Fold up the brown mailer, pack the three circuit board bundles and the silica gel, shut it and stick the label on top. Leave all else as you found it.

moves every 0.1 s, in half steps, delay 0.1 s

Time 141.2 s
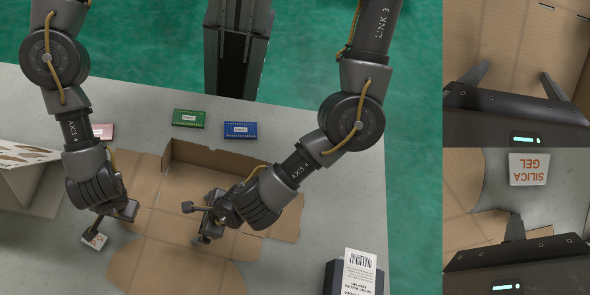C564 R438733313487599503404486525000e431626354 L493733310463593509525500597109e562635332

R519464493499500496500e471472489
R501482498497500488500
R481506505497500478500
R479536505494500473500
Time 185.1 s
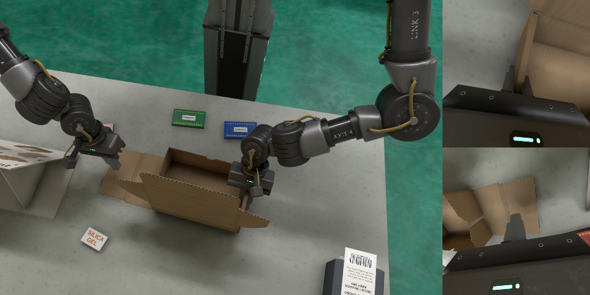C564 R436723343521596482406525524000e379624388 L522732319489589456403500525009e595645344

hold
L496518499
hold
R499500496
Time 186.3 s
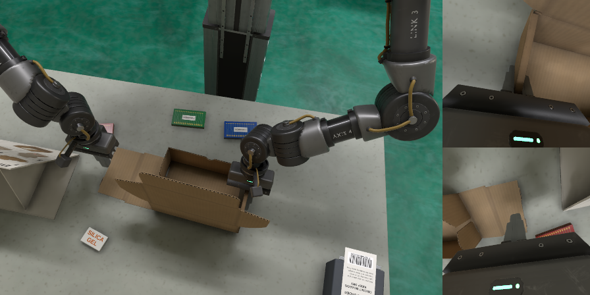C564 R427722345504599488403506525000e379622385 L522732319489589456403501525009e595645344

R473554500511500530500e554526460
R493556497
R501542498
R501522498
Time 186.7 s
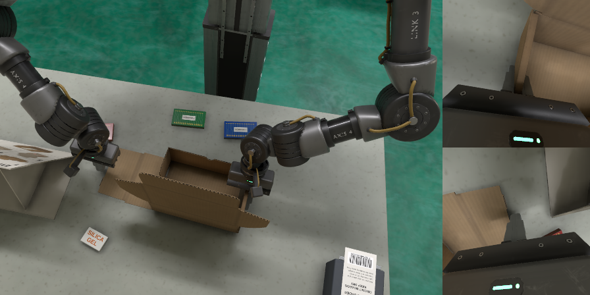C564 R422733346486599495404488525000e389626377 L522732319489589456403500525009e595645344

R503510497
R507506496
R513504493
R520502491
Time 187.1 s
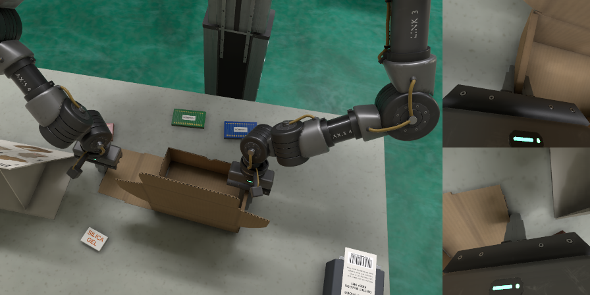C564 R423735346485599495404487525000e391628377 L522732319489589456403500525009e595645344

R517500492
hold
R511496495
R511490495
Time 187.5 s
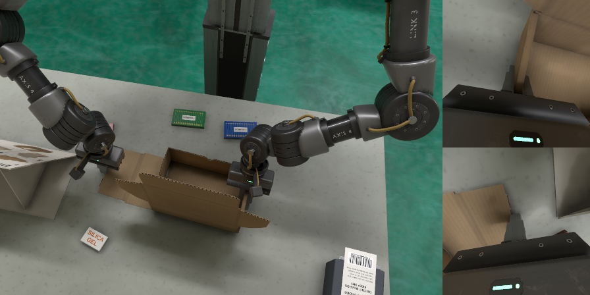C564 R424734345485599495404486525000e393629376 L522732319489589456403501525009e595645344

R515482494
R519474493
R524462490
R524460490
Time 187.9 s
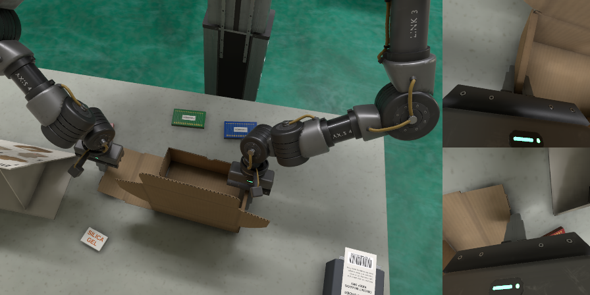C564 R425730345484599495404486525000e392627376 L522732319489589456403501525009e595645344

R500488498498498492500
R470520505499498486500e461492534
R471540507499500486500e469502534
R486542501497500488500e489510523
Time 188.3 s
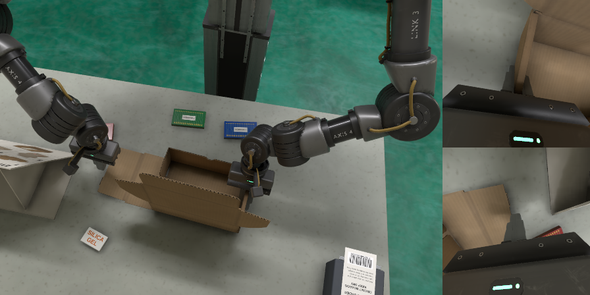C564 R423729345490599494403492524000e388625378 L522732319489589456403500525009e595645344

R501532498498500492500
R507516496499500494500
R513504495498500492500
R515496494498500490500
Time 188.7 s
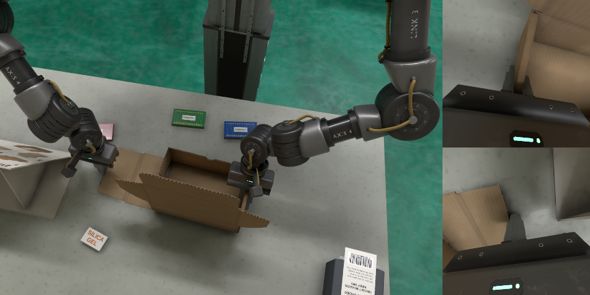C564 R423734346496600493403498524000e387627381 L522732319489589456403500525009e595645344

R513484493496500482500
R517470494492500475500
R527460494490500476500
R540456495491500478500
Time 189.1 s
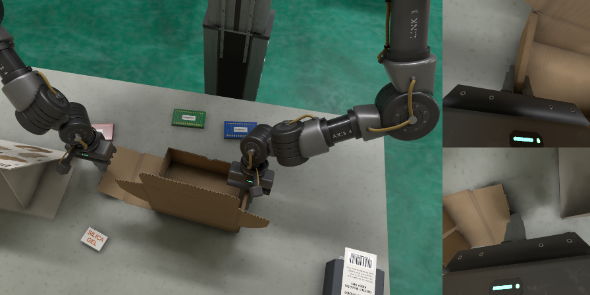C564 R425730345509599488404512525000e382625385 L522732319489589456403501525009e595645344

R555464491491500480500
R565478487494498483500
R549492490498498490500
hold
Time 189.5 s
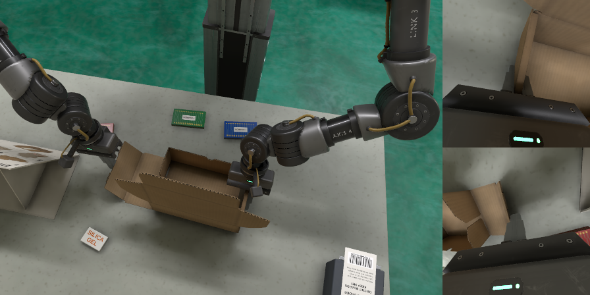C564 R436722343521596482406525524000e378624389 L522732319489589456403500525009e595645344

hold
hold
hold
hold
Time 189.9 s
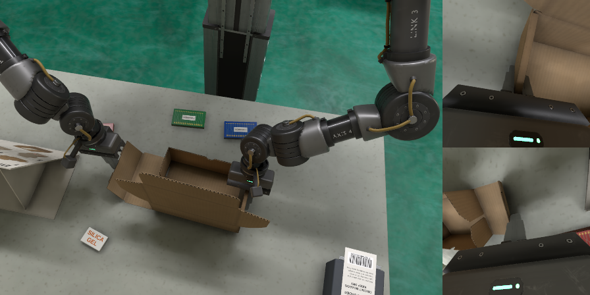C564 R436722344522596482406525524000e378624389 L522732319489589456403501525009e595645344

R513528493493502487500e501514514
R524550490486502477500
R525552492488502482500
R529556493494500491500
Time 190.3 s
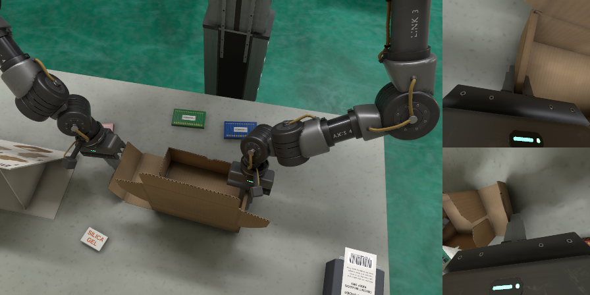C564 R438725342531592476410536523000e378626392 L522732319489589456403501525009e594645344

R537538493498500490500
R502504489502500501514 L500506490502500500500 B500500500
R479486482500502508505
hold
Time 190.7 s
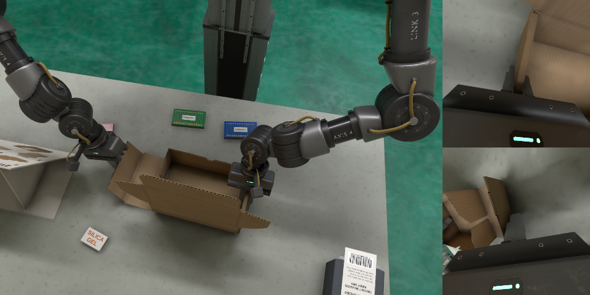C564 R438727340533591474411539523000e379629394 L522732318489589456403500525009e595645344

hold
R497498503
hold
hold
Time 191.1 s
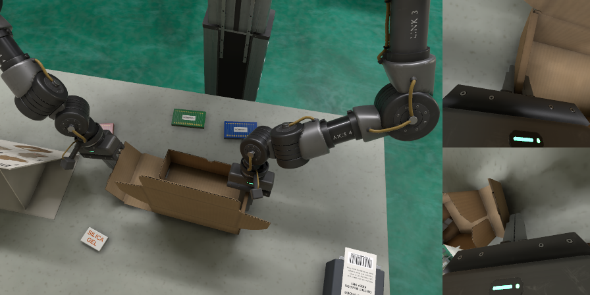C564 R438726341532591474411539523000e377627395 L522732318490590457403501525009e595645344

hold
hold
R500500500
hold
